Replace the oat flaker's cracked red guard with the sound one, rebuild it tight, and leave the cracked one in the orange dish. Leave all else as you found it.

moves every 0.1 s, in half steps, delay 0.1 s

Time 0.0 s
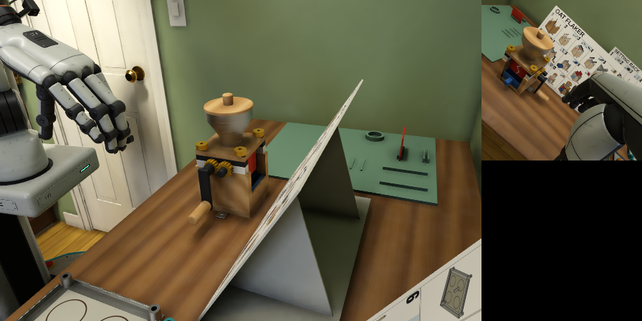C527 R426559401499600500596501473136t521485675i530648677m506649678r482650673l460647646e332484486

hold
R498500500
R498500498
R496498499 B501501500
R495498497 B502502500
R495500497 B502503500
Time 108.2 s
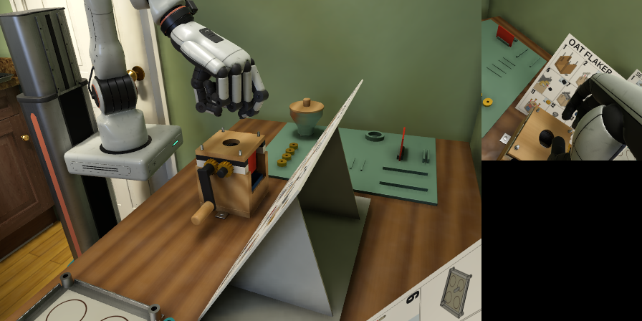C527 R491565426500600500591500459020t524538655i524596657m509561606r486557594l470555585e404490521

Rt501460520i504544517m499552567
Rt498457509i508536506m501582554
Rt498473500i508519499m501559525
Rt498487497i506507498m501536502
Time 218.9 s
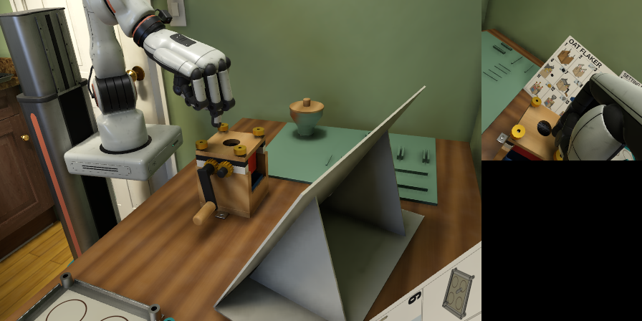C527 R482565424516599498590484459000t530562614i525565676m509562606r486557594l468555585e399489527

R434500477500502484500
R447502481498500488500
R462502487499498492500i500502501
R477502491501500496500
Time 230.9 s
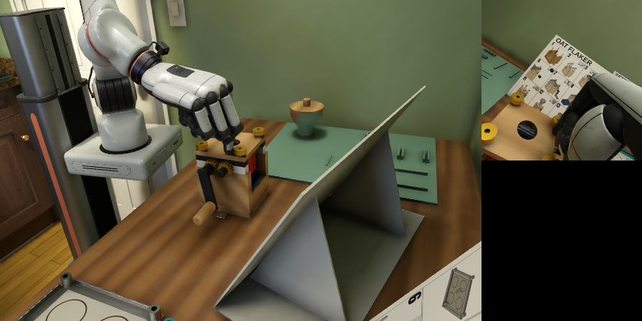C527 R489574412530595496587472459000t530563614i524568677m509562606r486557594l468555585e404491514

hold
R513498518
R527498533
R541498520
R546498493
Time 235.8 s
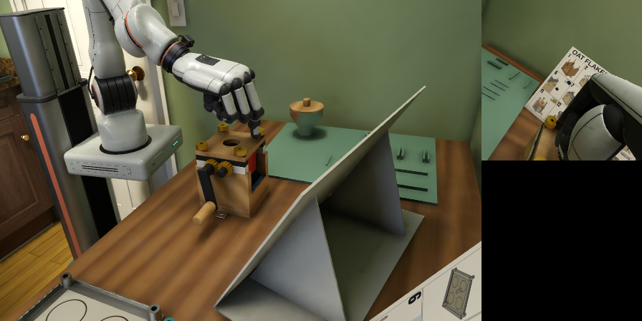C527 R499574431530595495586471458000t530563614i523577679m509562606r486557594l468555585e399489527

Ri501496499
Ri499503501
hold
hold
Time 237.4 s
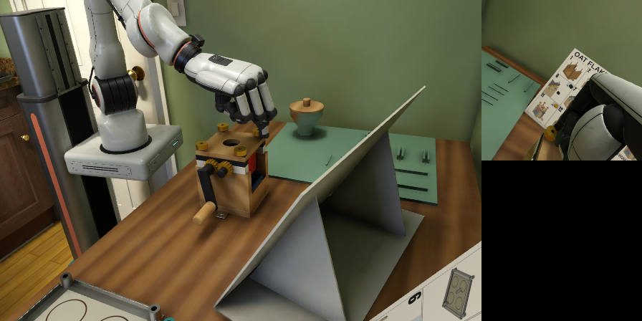C527 R505574429529595496587472459000t530563614i523574679m509562606r486557594l468555585e403489522

R471498526i501493498
R477498540i502489497
R499498551i501491497
R526498553i501492497
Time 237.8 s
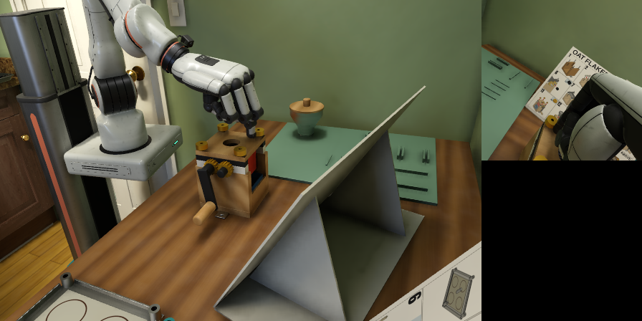C527 R499574431530595495586471458000t530563614i524571678m509562606r486557594l468555585e399489527

R542500522i500499500
R545500492i500502501
R528500472
R507498465i500502501
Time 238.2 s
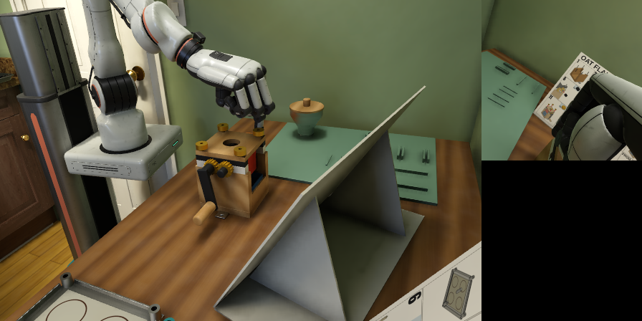C527 R507574437529596496587472459000t530563614i525566676m509562606r486557594l468555585e400489527

R491498467i499502501
R482498470
R475498477
R472498486i500497499
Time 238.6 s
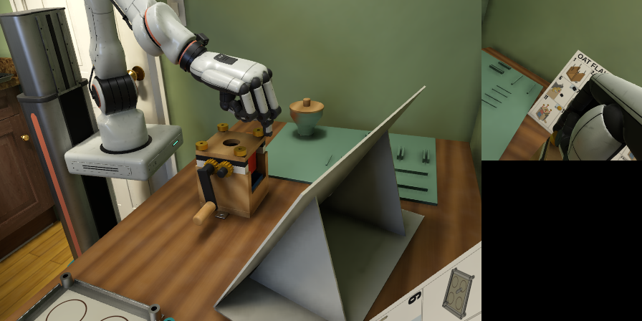C527 R507574431529596497587472459000t530563614i523574679m509562606r486557594l468555585e403489523

R469498496
R469498509
R469498523i501493498
R477498538i501490497
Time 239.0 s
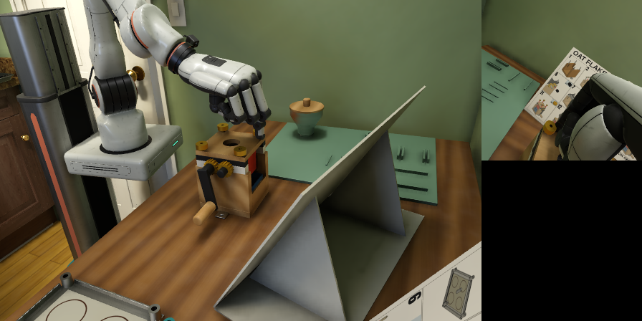C527 R502574429530595496587471459000t530563614i523578680m509562606r486557594l468555585e402489524

R508498553i502488497
R543498556i501490497
R554502524i501491497
R537502477i501496498
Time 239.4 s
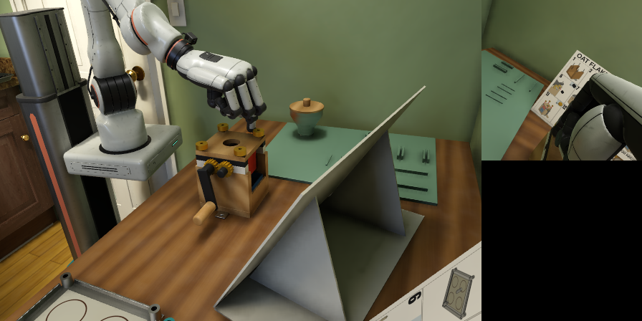C527 R503573438530595496586471458000t530563614i525566676m509562606r486557594l468555585e398489529

R514500460i500502501
R495498462i499506502
R479498465i498508503
R469498466i499503501
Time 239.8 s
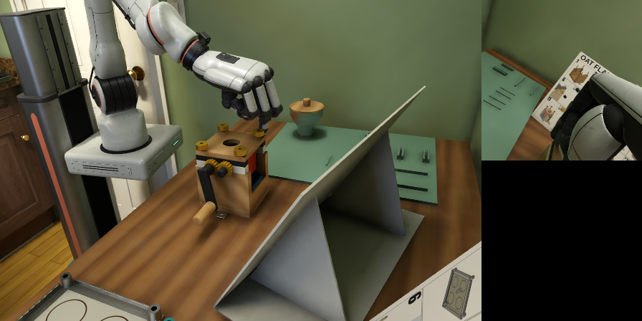C527 R509574434529596498587472459000t530563614i526564675m509562606r486557594l468555585e403489523

R465498483
R465498497i501492498
R465498507
R466498517
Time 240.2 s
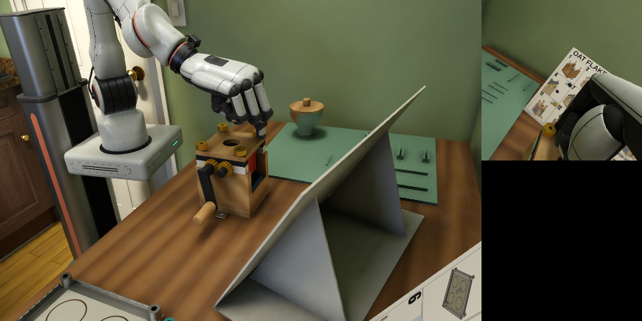C527 R503574429530595496587472459000t530563614i523575679m509562606r486557594l468555585e402489523

R477498536i500496499
R482500543i500498499
R454500515i500501500
R419498483
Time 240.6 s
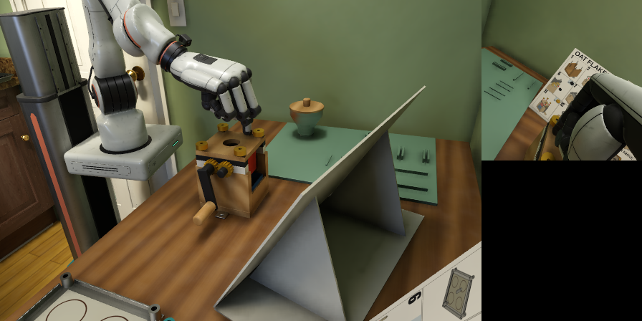C527 R498574435530595496586471459000t530563614i524568677m509562606r486557594l468555585e398489530

R406498491i500502501
R416500520
R446500546
R473500554i499502501
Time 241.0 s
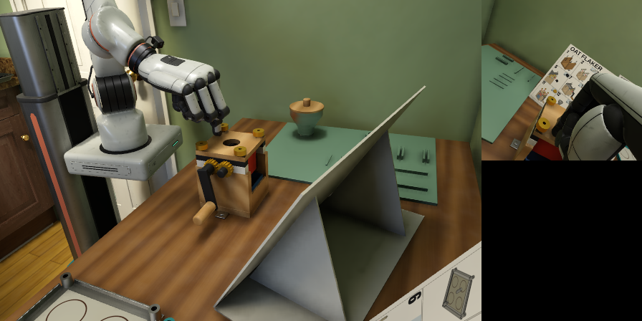C527 R481574435531595496586470459000t530562614i525566676m509562606r486557594l468555585e395489537

R491500538
hold
hold
hold
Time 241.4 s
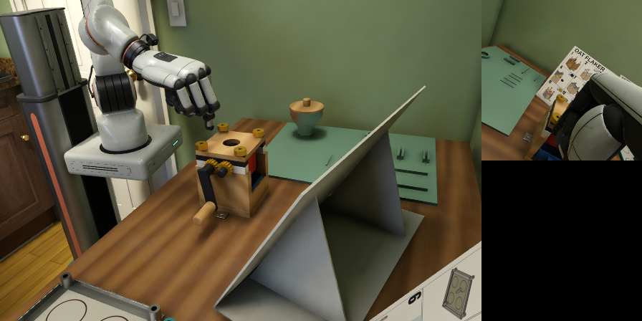C527 R477574443530595496586471459000t530563614i524568677m509562606r486557594l468555585e392490545

hold
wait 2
R500500502
hold
hold
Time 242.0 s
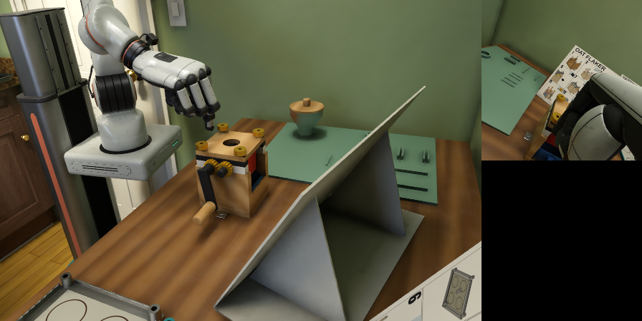C527 R477574443530595496587472459000t530563614i524568677m509562606r486557594l468555585e392490545

hold
R523500517
R545500532
R553500519
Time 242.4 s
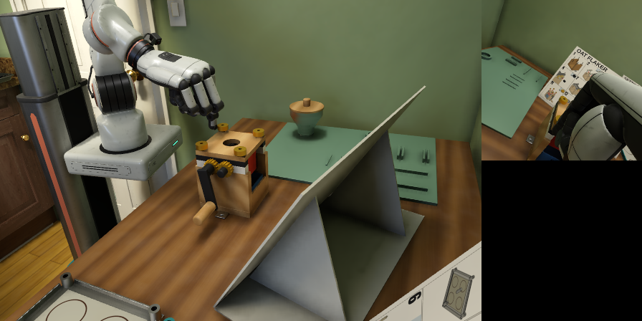C527 R480574445530595497587472459000t530563614i524568677m509562606r486557594l468555585e391490545

R549498491
R530498471
R507500467
R491498469
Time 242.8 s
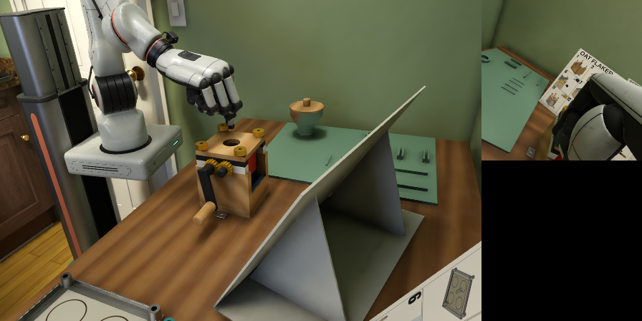C527 R489574444529596497587472459000t530563614i524568677m509562606r486557594l468555585e392489540

R484498470
R479498477i501497499
R474500486i501496499
R469500496
